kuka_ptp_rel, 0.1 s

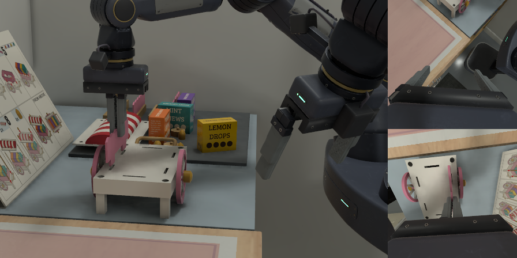R joints -23 63 5 43 -23 84 -49, 607 12 128, -1 -1 -100, 98 -19 -1, 3. L joints 38 2 -3 97 12 74 -107, 356 404 202, 22 -41 -88, -88 -47 0, 110. Torso joints 452. Base. Camera 546 1111 444, -7 -96 -28, -100 7 2

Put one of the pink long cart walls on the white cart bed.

R: PTP_REL {A1 0.07, A2 0.23, A3 -0.01, A4 -0.22, A5 -0.01, A6 -0.04, A7 -0.08}
R: GRIP(0.0)
